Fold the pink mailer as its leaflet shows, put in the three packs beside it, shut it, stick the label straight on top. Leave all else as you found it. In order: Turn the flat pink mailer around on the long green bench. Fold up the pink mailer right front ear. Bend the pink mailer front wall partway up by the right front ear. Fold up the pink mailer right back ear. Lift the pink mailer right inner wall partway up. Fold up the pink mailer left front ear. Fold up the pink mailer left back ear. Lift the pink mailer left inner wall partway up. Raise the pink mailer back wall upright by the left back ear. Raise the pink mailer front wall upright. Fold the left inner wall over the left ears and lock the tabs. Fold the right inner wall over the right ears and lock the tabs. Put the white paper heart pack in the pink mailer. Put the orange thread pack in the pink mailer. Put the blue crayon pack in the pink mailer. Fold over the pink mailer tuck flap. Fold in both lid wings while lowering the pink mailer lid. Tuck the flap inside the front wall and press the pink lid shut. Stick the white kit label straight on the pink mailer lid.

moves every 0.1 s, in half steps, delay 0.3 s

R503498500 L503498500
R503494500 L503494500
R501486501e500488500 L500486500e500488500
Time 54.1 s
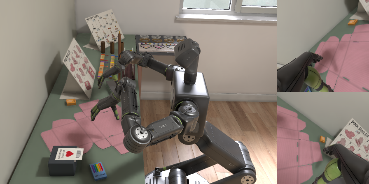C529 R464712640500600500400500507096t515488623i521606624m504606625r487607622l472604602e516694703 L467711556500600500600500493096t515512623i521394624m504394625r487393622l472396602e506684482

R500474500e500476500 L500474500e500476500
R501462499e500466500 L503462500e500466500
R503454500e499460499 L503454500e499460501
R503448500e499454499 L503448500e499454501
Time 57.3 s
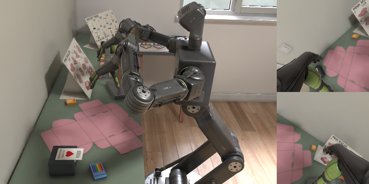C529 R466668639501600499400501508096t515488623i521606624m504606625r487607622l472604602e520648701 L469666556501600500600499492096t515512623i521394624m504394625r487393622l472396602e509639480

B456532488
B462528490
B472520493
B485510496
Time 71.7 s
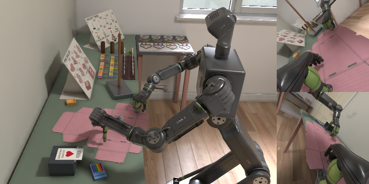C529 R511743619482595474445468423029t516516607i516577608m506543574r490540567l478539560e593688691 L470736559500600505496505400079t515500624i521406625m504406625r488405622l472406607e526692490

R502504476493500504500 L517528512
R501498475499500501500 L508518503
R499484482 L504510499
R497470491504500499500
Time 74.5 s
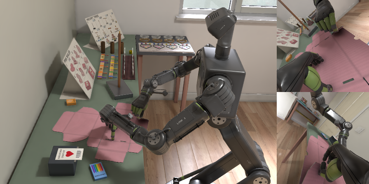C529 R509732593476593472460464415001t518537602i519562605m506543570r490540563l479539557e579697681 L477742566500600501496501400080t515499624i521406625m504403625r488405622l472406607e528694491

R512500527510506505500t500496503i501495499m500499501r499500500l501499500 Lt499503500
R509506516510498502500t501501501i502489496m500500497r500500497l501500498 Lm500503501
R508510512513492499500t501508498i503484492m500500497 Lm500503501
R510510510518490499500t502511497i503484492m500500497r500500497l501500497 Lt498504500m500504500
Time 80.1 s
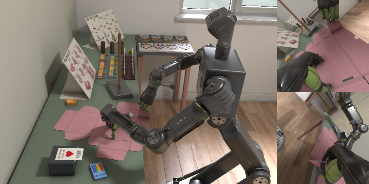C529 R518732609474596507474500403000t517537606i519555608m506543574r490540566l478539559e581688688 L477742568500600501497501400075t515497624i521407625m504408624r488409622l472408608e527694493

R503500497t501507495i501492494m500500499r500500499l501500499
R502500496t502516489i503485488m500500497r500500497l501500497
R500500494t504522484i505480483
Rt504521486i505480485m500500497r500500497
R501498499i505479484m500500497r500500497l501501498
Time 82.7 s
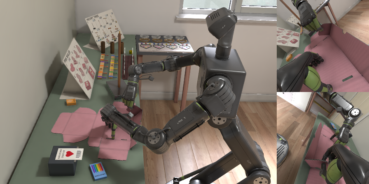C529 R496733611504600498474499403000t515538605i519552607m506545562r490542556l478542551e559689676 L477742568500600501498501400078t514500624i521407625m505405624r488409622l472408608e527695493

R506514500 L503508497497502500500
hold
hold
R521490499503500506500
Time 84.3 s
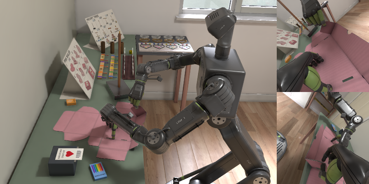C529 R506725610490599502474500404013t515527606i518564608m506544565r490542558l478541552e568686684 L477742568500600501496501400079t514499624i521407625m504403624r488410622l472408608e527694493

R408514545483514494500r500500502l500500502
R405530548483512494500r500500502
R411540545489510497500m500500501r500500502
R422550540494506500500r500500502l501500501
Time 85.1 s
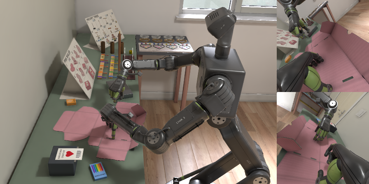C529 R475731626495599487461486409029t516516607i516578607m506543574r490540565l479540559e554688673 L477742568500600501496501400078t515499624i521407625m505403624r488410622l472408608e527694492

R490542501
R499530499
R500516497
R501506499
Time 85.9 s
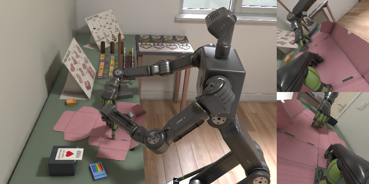C529 R466745630494599487461486409029t516517607i516578607m506543574r490540566l479539560e549690664 L477742568500600501496501400078t514499624i521407625m504403624r488410622l472408608e527694493

R488504476499494499500t499500500 L502520496
R488504478
R492504483 L502520496
R498504489499498501500 L503520497
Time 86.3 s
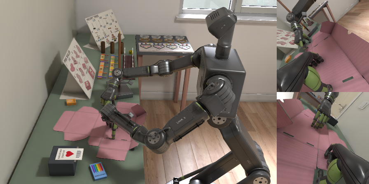C529 R464745627495599488463487408030t516516607i516578607m506543574r490540566l479539560e545689661 L477742568499600501496501400079t515500624i521407625m505404624r488410622l472408608e527694493

R502500490
R502494490
R499486490t500502499
R499476490497500500500
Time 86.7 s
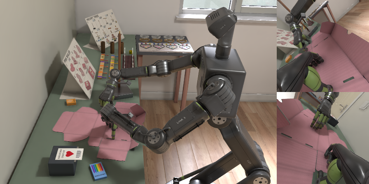C529 R463745626494599488464487408031t515515607i516578607m506543574r490540566l479539560e544689660 L477742568499600502497502400079t516501624i521408625m504406624r488410622l472408608e527694493

R499468487496500501500t501503499
R502464485491500503500 L506520497
R501460480487500504500t501504498
R501458475483500505500t502504498e507500510
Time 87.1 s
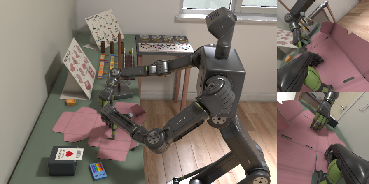C529 R463742626494599487464486408031t515515607i516578607m506543574r490540566l479539560e545688661 L477742568500600502497502400079t516502624i521409625m504406624r488410622l472408608e527694493

R500458465477500508500e507504507 L504518496
R499462455477500508500 L506514495
R496476446481500506500 L506512495
R494492438487500504500t501500500 L504510496
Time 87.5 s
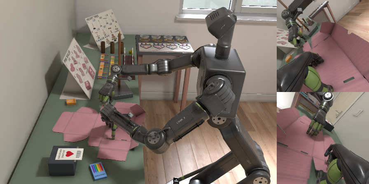C529 R463733623490597477465475410028t515517606i516578607m506543574r490540566l479539560e546688663 L477742568499600502497502400079t516502624i521409625m504406624r488410622l472408608e527694493

R495510433493500501500t501498500 L504508496
R495528433t500497501
R496538440t499495501
R496532449t499497501
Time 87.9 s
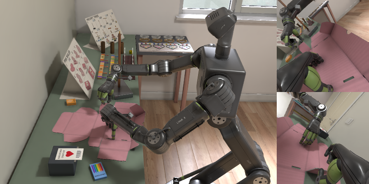C529 R461727611486593466466463413024t517522605i516578607m506543574r490540566l479539560e545690660 L477742568499600502497502400079t516501624i521408625m504405624r488410622l472408608e527694492

R499536460499500501500
R500534470
R502528482t500499500
R500518489t500499500
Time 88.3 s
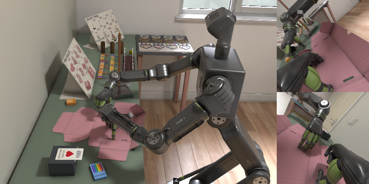C529 R459735600487593466466463414029t516517607i516578607m506543574r490540566l479539560e543694652 L477742568500600501497501400079t516500624i521407625m504405624r488410622l472408608e528694492

R502508496
hold
hold
Rt499500500
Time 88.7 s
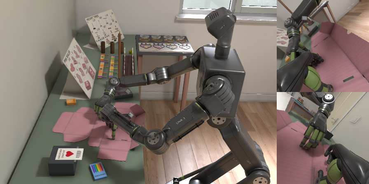C529 R459740596486593465466463414030t516516607i516578607m506543574r490540566l479539560e543695649 L477742568500600501497501400079t516500624i521407625m504405624r488410622l472408608e528694492

R501498501t500501500
R504486510
R504468521
R504454540
R507446554e506478544
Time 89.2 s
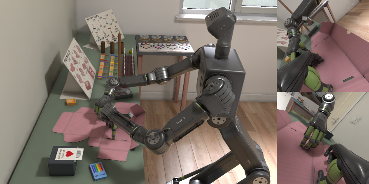C529 R459740597486593465466463414029t516516607i516578607m506543574r490540566l479539560e543695649 L477742568500600501497501400079t516500624i521407625m504405624r488410622l472408608e528694492

R512448565e510476551
R516456573503500497500
R528470580510504496500
R540478586517508492500
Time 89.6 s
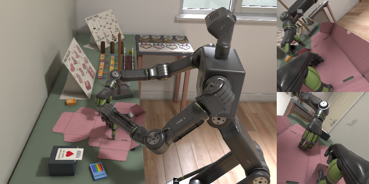C529 R460729607486593465466463414029t516517607i516578607m506543574r490540566l479539560e546691659 L477742568500600501497501400079t516500624i521407625m504405624r488410622l472408608e528694492

R549486588520510489500
R551488587522510491500
R555502583519508491500
R557518576514506492500
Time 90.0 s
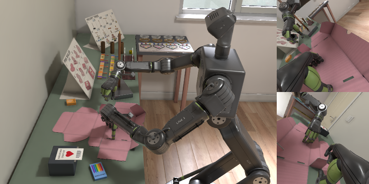C529 R470724628490597478459476412029t516517607i516578607m506543574r490540566l479539560e554687672 L477742568500600501497501400079t516500624i521407625m504405624r488410622l472408608e528694492

R553540560509504495500
R549556544
R541560530e539510515
R533558521
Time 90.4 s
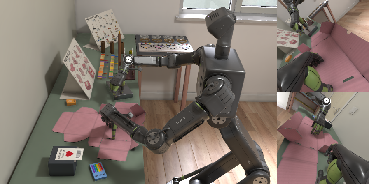C529 R481729643494599487454486412029t516517607i516578607m506543574r490540566l479539560e565686682 L477742568500600501497501400079t516500624i521407625m504405624r488410622l472408608e528694492

R520552509
R507542502
R502526496
R500514494
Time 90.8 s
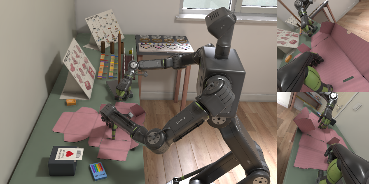C529 R488742648494599488454486412029t516517607i516578607m506543574r490540566l479539560e572689684 L477742568500600501497501400079t516500624i521407625m504405624r488410622l472408608e528694492

R500506497
hold
hold
R496506487500498500500 L503516497
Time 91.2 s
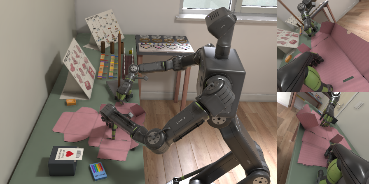C529 R488745648494599488454486412029t516517607i516578607m506543574r490540566l479539560e572690683 L477742568500600501497501400079t516500624i521407625m504404624r488410622l472408608e527694492

R492504477499496501500t500499500 L503522497
R491504473499496501500 L503522497
R490502474500496500500 L503522497
R494502481
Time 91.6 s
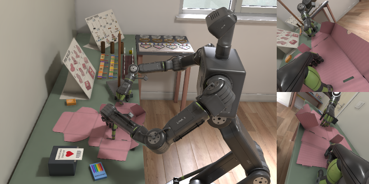C529 R487745646494599488455486412029t516517607i516578607m506543574r490540566l479539560e570690682 L477742568499600502497502400079t516501624i521407625m504405624r488410622l472408608e527694493

L503522497
R499500487t499503499 L504522499
R499494487497500500500
R498486486t500504498
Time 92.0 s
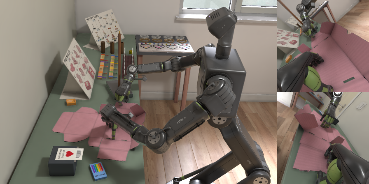C529 R486745644494599489457487411032t516514608i516578607m506543574r490540566l479539560e569691681 L477742568499600502497502400080t516502624i521409625m504406624r488410622l472408608e527695493

R498478486t500505498
R498470483496500501500
R498466480491500503500t501506497
R498462474489500505500
R497460470486500505500
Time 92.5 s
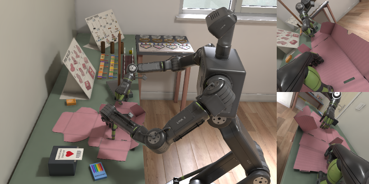C529 R486741643494599488457486411032t515514608i516578607m506543574r490540566l479539560e569690682 L477742568499600502497502400080t516503624i521409625m504407624r488410622l472408608e527695493

R497458462483500508500
R497460456480500508500t502504498
R497474459484500507500
R498486472489500505500t501501499
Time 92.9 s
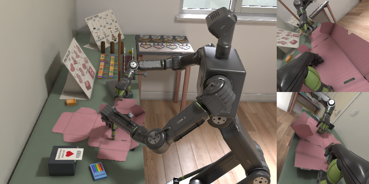C529 R485732639489597479457476413028t516518606i516578607m506543574r490540566l479539560e571689683 L477742568499600502497502400080t516504624i521410625m504407624r488410622l472408608e527695493

R501504501497500500500t500499500 L506518497
R502516531507500496500t500497501e500490508 L504516496
R503522547511500495500t499496501e498486510 L506512495
R506526544511500498500t499499501 L506510495
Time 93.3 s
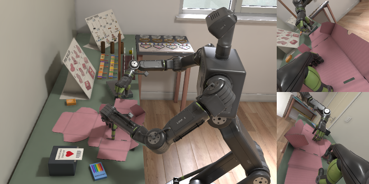C529 R485729634486595472458468415025t517521605i516578607m506543574r490540566l479539560e571691682 L477742568499600502497502400080t515502624i521408625m504405624r488410622l472408608e527695493

R505536534511498506500t500503500i501496500m500500499l500500499 L506508495
R504546521511498512500t500503500m499500500l501500500
R504538504508498512500t500504499i500495499m500500499l500500499 L504508496
R503522489505496509500t501511498i501490497m500500497r500500497l501501498
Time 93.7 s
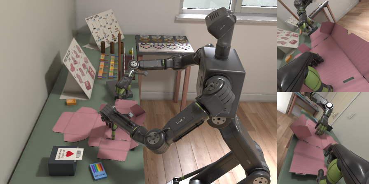C529 R485736644487597480459476412027t516519606i516577607m506543574r490540566l478539560e572689684 L477742568500600502497502400080t515501624i521407625m504404624r488410622l472408608e527695492

R501510477501494504500t500502500i500496500m500500501r500500501l500501500
R500502470499494501500t500496501i500496502r500500501l500500501
R501492475494494503500t500499500i500497500m500500501r500500501l500500501
R503482480490494504500t501509497i502490496m500500497r500500497l500500498
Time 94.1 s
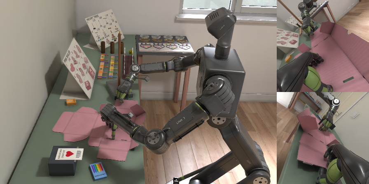C529 R485742643482597483463477410014t517527605i517568605m506543572r490540564l479539558e573692683 L477742568500600501497501400080t515501624i521407625m504404624r488410622l472408608e527695492

R503478486489494505500t502519494i503484492l501500497
R502478487490494504500t502518494i503485493m500500497r500500497l501500497
R502482490491494503500i502491496m500500497r500500497l501501498
R503482492493496501500t501507498i500498501m500500497l501500498
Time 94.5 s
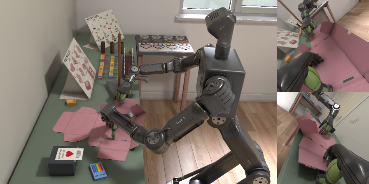C529 R485739639480595476467471410006t517531604i519560603m506543571r490540564l479539557e573693682 L477742568500600501497501400080t515501624i521407625m504404624r488410622l472408608e527695492

R503478492494496500500t502510496i500497500m500500497r500500497l500500498
R503474492496494501500t502510495m500500497r500500497l500500498
R502474493496494501500t503519490i502488496m500500497l500500498
R502478493496496501500t503519489m500500497r500501497l500501498
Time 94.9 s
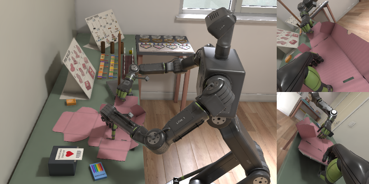C529 R486736638480593471471466411000t517535604i520553602m506543568r490541561l479540555e573693681 L477742568500600502496501400080t515501624i521407625m504404624r488410622l472408608e527695492

R500486497496500501500t503520488i503486494l500501498
Rt503522485i503485491m500501498
R501498501497502500500r499501498l500501499
Rm500501499r499501498l500501499
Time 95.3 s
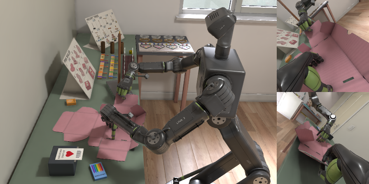C529 R486732636479592467475462411000t517536606i520552604m506543564r490543558l479541552e572693681 L477742568500600501496501400080t515501624i521407625m504404624r488410622l472408608e527695492

Ri503485489m500501499
hold
hold
R505484490499500499500
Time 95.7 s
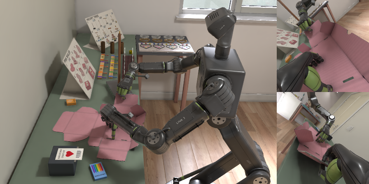C529 R486732636479592466475461411000t517536606i520552605m506545563r489543557l478542551e573693681 L477742568500600501497501400080t515501624i521406625m504404624r488410622l472408608e527695492

R505472479500502500500
R504462466507502499500e495480513
R503460456517502495500
R500464453527500491500
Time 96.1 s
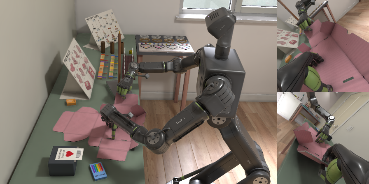C529 R486729635479592466474461412000t517536606i520551605m506546563r489544556l478542551e573693682 L477742568500600501496501400080t515501624i521407625m504404624r488410622l472408608e527695492

R497472453530500488500
R497478453530500488500
R497482453531500490500
R496486449531500490500
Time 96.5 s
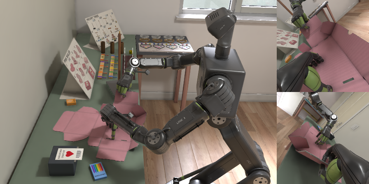C529 R486722627483597483472479406000t517536606i520551605m506546563r489544556l478542551e567686683 L477742568500600502496502400081t514501624i521407625m504404624r488410622l472408608e527695492

R496488443529502490500
R498492448520502492500
R498498463
R503504509494500500500
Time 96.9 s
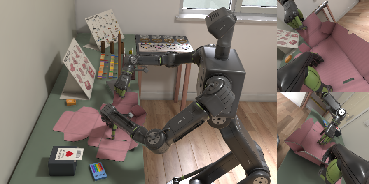C529 R485718618489599505472502404000t517536606i520551605m506546563r489544556l478542551e556682678 L477742568500600502496502400081t514501624i521407625m504404624r488410622l472408608e527695492

R508510550483500502500t503518489i502489492
R508514558476502503500t501506497i501496498
R507518543476502503500t500499500i500501500m500500501
R505516531477500505500t500497500i499503500m500501500
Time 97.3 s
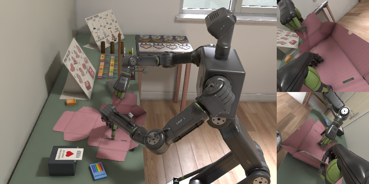C529 R485718619489599504472500404000t517536606i520551605m506546563r489544556l478542551e557682679 L477742568500600502496502400081t514501624i521407625m504404624r488410622l472408608e527695493

R505514528477500505500t500495501i499506501m500501500
R503502524481500504500t499484499i497519502m500499505r501498503l500498504
R504484519487500504500t498478499i497522502m500499504r500499503l500499503 L503504497
R502460514t498485500i497519502m500498508r500499505l501498506 L503486497
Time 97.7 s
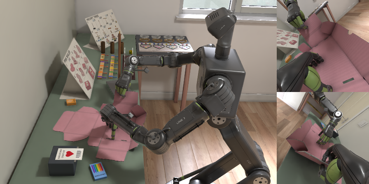C529 R486721626485598486472483406003t517532607i520554605m506547563r489544556l478542551e566685683 L477742568500600502496502400081t514501624i521407625m504404624r488410622l472408608e527695492

R501444507t499494500r500497504l501500503 L503460497
R496440479502502496500m500499505r500497504l500500503 L501426499497498500500
R492448447505504490500m500499503r500498503l500500502e455478484 L504408493500494500500t500501500i500499500m500503500r500496500l500496498
R487466422505504487500t501501500r500501503 L515414472503484500500
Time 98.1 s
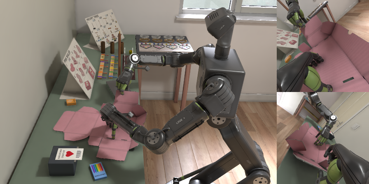C529 R486715629483597481472477407031t515514607i516576607m506544571r490542561l478540556e568684685 L477739568500600501496501400080t515500624i521407625m504403625r488410622l472408608e527694492

R485482413502506487500m500500502r500500502 L526430451504476502500
R488492426502504490500m500500501r500500502l501500501 L533452439507470502500
R493494449502504493500r500500501 L535468435508468500500e548494417
R498496474 L535478435508466500500
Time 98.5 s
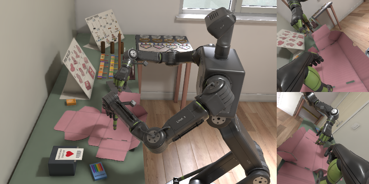C529 R483707615491598483467481407030t516516607i516577608m506543574r490540565l478540558e557681680 L480721563499600502507502400080t515501624i521406625m504406625r488406622l473407608e527689483

Rl500499501 L533480439507468502500
L529482451506474500500
L520486465504482502500
L511494482503490500500
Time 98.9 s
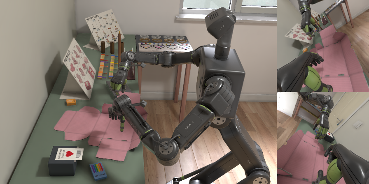C529 R482707608494599484465483408030t516516607i516577608m506544574r490540566l479539559e553681676 L487715549497600508531509405080t515501624i521406625m504406625r488406622l473407608e539687465

L504498493
hold
R501498499
hold
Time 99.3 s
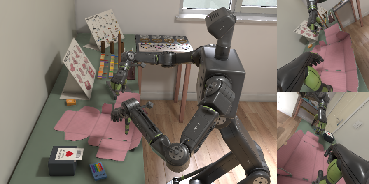C529 R482707608494598484465483408030t516516607i516577608m506544574r490540566l478539560e553681676 L490714544496599510539511409080t515501624i521406625m504406625r488406622l473408608e544686460

Lt500501500i499498500m500506500r500501500
Lt500504500i497494500m500526492r500517498l500503501
Lt500508500i495491499m501541474r501545480l503532499
Lt500510499i495491498m502540458r502551456l506553479
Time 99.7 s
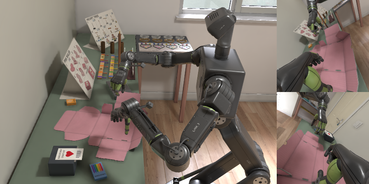C529 R482707608494598484465483408030t516516607i516577608m506544574r490540566l478539560e553681676 L489714544496599510539511409080t515501624i521406625m504407625r488406622l473408608e544686460

Lm502525459r502534450l505546456
Lr501512468l502522456
hold
Lm500501497r501500498
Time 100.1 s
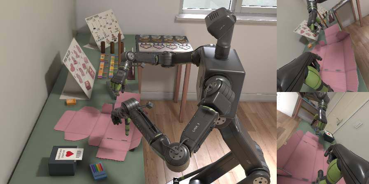C529 R482707608494598484465483408030t516516607i516577608m506544574r490540566l478539560e553681676 L489714544496599510539511409072t515511623i516395624m506453585r489459582l478460589e544686460

Lr501500498l501500498
Ri500501501 Lm500500499l501500498
Rt501498505i500505507m500500506r500500502 Lr500500498
Rt501490513i501514515m499506525r500500519l501498508 Lr500500498l500500498
Rt500480516i502523515m498531545r498514543l500504531
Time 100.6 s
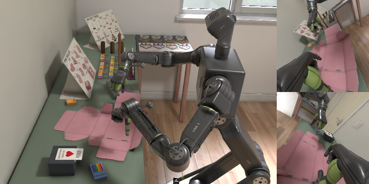C529 R482707608494598484465483408030t516516607i516577608m506544574r490540566l478539560e553681676 L489714544496599510539511409072t515512623i515394623m506456575r490460569l479462563e544686460

Rt497476511i504522509m499555543r497550553l496531547 Lr500500498
Rt499482504i502509503m500554526r496564536l491562535 Ll500499499
Rt499491500i502501501m499536507r500547514l492558514
Rt500497499i502501500m499516500r501521499l497535497
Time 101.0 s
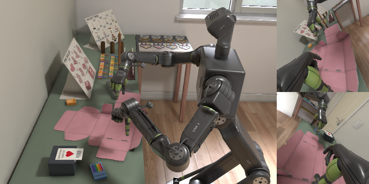C529 R482707608494598484465483408073t516497624i519602624m506568619r488553609l479542591e553681676 L489714544496599510539511409072t515512623i515394623m506456574r490460567l479462561e544686460

Rr501510498l501513494
Rl501506496
Rt500499500
R503502497t500514502i500491501m500491500r500489500l500491504 L503500500t501491501i500516501
